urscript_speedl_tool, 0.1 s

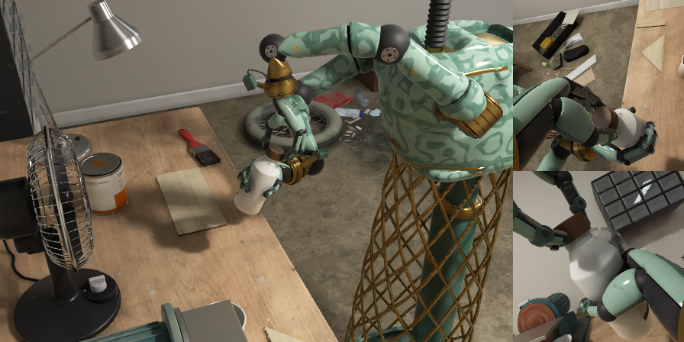R -12 685 977, -25 8 -97, -89 -41 19, 27, tips 14 18 102, 17 60 103, 4 54 104. L 28 611 1004, -43 90 -2, -84 -39 36, 28, tips 12 -18 104, 18 -59 105, 4 -59 105. Camera 881, -1 55 84, 100 2 0

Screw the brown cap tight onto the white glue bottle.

speedl(in_tool([0.000, 0.000, 0.000, 0.00, 0.00, 0.00]), a=5) # right
rq_move(218) # right
set_thumb([-0.016, -0.002, 0.001]) # right
set_index([0.000, 0.000, 0.000]) # right
set_middle([0.007, -0.006, -0.014]) # right
speedl(in_tool([0.000, 0.003, 0.013, 0.00, 0.00, 0.00]), a=5) # left
rq_move(213) # left
set_thumb([0.000, 0.000, 0.000]) # left
set_index([0.000, 0.000, 0.000]) # left
set_middle([0.000, 0.000, 0.000]) # left
